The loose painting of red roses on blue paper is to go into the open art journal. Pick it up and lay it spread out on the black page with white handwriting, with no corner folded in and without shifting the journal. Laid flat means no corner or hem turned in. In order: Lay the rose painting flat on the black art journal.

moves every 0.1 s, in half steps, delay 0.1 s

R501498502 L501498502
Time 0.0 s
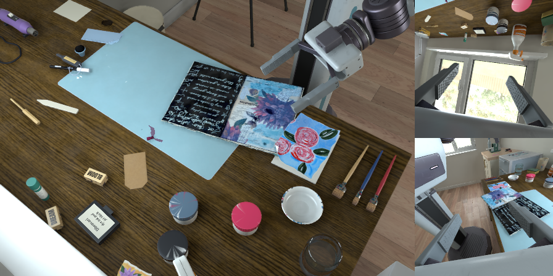C556 R490662495570535437436491424104e464647597 L528636368418541461541494409104e649604409

L501502504497504497500
L503510508494508494493
L506520513490514489500
L508528516488520483492
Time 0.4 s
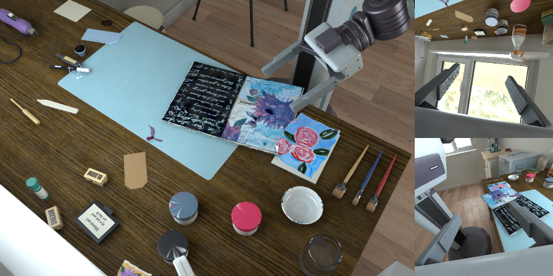C556 R489662495570535437436491424104e464647597 L528637369417542462537491408097e649604409

L508534518484524478500
L507540519481528475494
L508542518480528473500
L509542520480528473494
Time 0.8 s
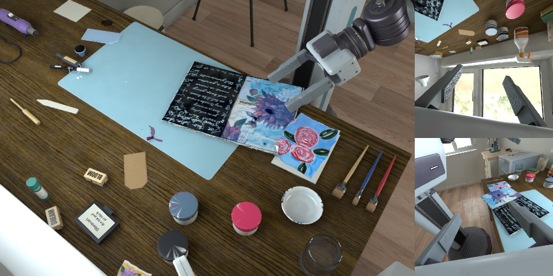C556 R489661495570535437436491424104e464647597 L529644372419550471520476405086e648604408

L509542520481528475500
L511542519481530475494
L512542517481530475500
L512540517481528475494
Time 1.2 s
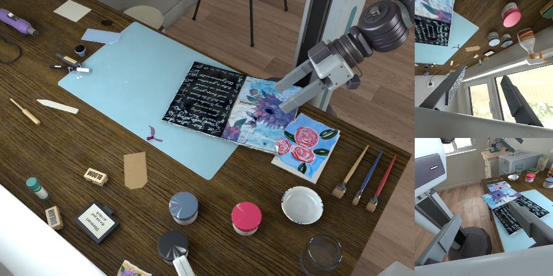C556 R489661495570535437436491424104e464647597 L531653375424561479496463407076e646602406

L510540518481528475500
L511540519480528473494
L513542519480528473500
L512540517481528475494
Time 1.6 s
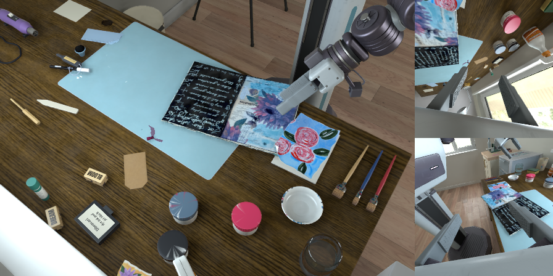C556 R489661495570535437436491424104e464647597 L533661378431571484472454416065e643600403

L512542517481528475500
L512540517481528475493
L512540517480528473500
L513540514481528475493
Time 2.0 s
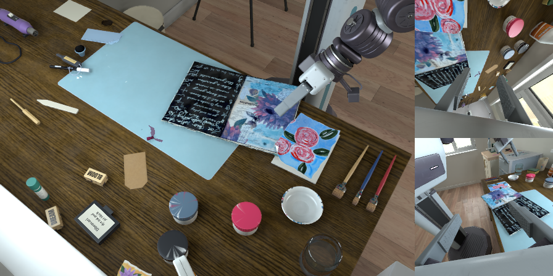C556 R489661495570535437436491424104e464647597 L535669381441580486449451430054e638598398

L513540514481530475500e461512467
L513540514481530475491e458514466
L513540514479528476500e456518464
L515540514478528474487
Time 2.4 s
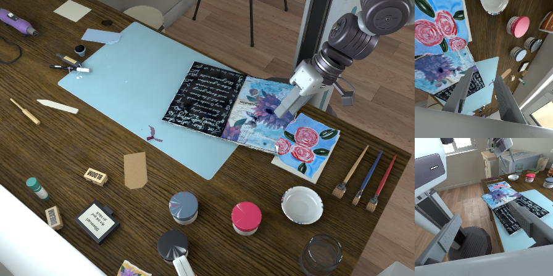C556 R489661495570535437436491424104e464647597 L537677383453587486428453448041e631600392

L513540512481528475500
L512540511480528473494
L510536509484524478500
L507526508488516485500
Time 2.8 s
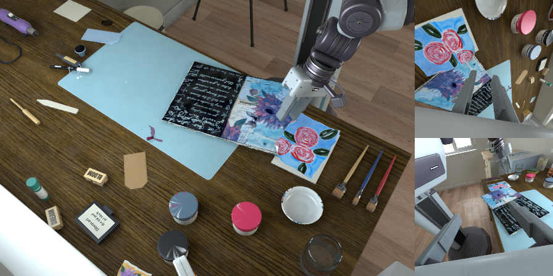C556 R489661495570535437436491424104e464647597 L539685385465592482413461469030e622604385

L508518504492510490500e472500486
L508512504493508492500e473476490
L508512504493508492500e468460492
L503512503494508494500e464454493
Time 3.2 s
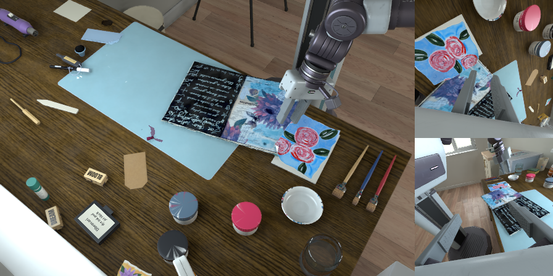C556 R490661495570535437436491424104e464647597 L541689386470593479409466478030e616604382

L502518506493510492500e456462490
L501534502492512488500e457512479
L500552500491516486500e457574473
R503500501 L499556496492512490500
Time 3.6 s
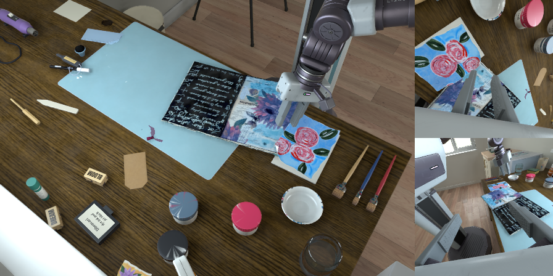C556 R489662495570535437436491424104e464647597 L540694386475594476405471486030e608598380

L497544492
L498524494
hold
L503500503
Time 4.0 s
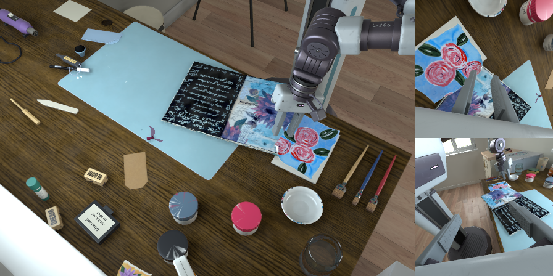C556 R490662495570535438436491424104e464647597 L539701385477594475404474491030e605611377

hold
hold
L499514498
L496528495
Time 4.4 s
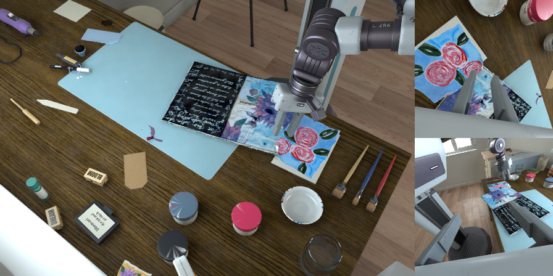C556 R490662495570535437436491424104e464647597 L540701385477594475404474491030e605612377

L493540492500498500500
L493538492
L493536492
L495532493
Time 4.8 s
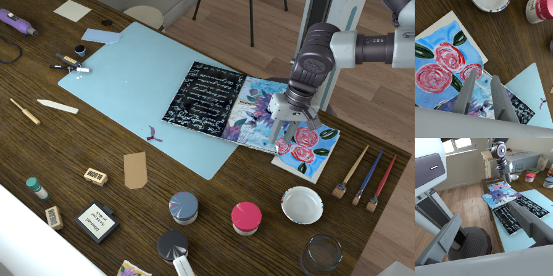C556 R490662495570535437436491424104e464647597 L538709383477594475404474490030e605619377

L496528495
L496524495500500500492
L497516497
L499510498500500500472
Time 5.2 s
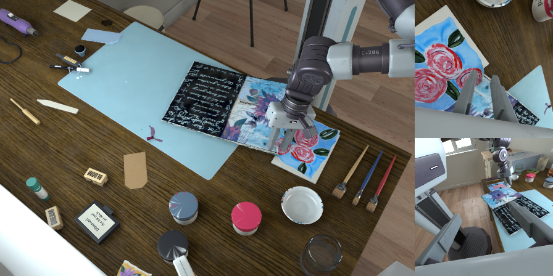C556 R490662495570535437436491424104e464647597 L537714382477594475404474490025e604624377

L500506500
L500504500
hold
hold
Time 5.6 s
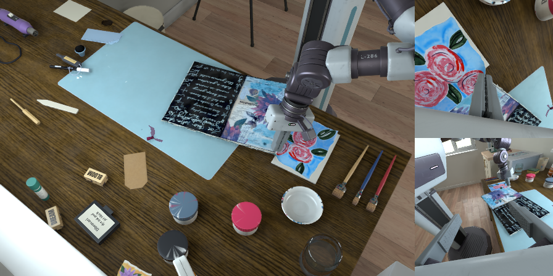C556 R490662495570535437436491424104e464647597 L536716381477594475404474490001e604625377

hold
hold
hold
hold
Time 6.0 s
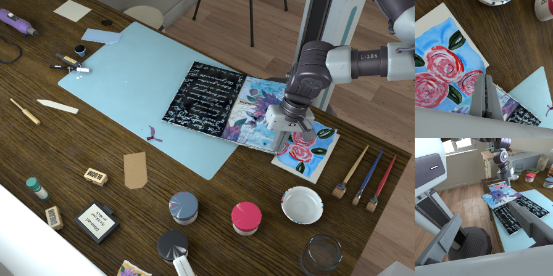C556 R490662495570535437436491424104e464647597 L536716381477594475404474490001e604625377

hold
L503498503
hold
hold
hold
